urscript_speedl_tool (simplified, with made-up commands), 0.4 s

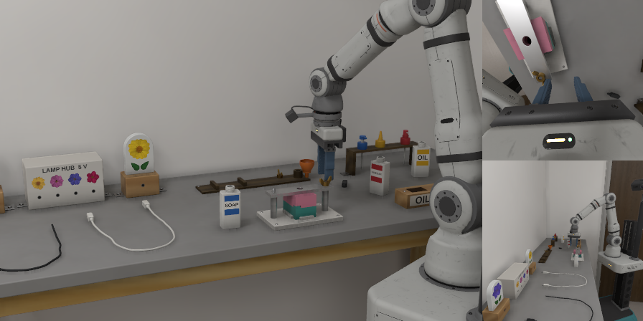R 204 518 1722, 0 100 -1, -19 1 98, 45. Base. Camera 613, 0 27 96, 100 1 0

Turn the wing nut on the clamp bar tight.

speedl(in_tool([-0.018, -0.027, -0.002, 0.00, -0.01, -0.16]), a=5)
rq_move(151)
set_base([0.000, 0.000, 0.000])
